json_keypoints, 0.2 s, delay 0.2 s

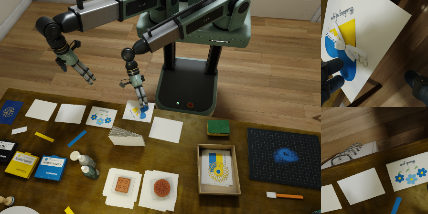R 529 -456 945, 0 0 -100, 26 97 0, 126, tips 0 -75 146, 12 74 147, -12 74 147. L 508 -193 744, 54 32 -78, -67 -39 -63, 74, tips 0 46 146, 12 -45 147, -12 -45 147. Camera 1015 46 1642, -48 -14 -87, -19 98 -5
{"right": {"points": [529.0, -455.7, 1064.6, 510.5, -526.3, 944.6, 548.1, -385.2, 944.6], "thumb": [0.0, -74.9, 145.6], "index": [11.5, 73.6, 146.7], "middle": [-11.5, 73.6, 146.7]}, "left": {"points": [442.7, -231.4, 837.5, 476.2, -211.3, 714.7, 539.0, -174.6, 773.5], "thumb": [0.0, 45.5, 145.8], "index": [11.5, -45.2, 147.0], "middle": [-11.5, -45.1, 147.0]}}

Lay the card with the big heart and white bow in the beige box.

{"right": {"points": [529.2, -455.6, 1064.5, 510.6, -526.2, 944.5, 548.2, -385.1, 944.5]}, "left": {"points": [443.5, -235.8, 836.0, 494.7, -204.6, 727.6, 533.3, -182.1, 769.7], "thumb": [0.0, 28.2, 145.8], "index": [11.5, -26.7, 147.0], "middle": [-11.5, -26.5, 147.0]}}
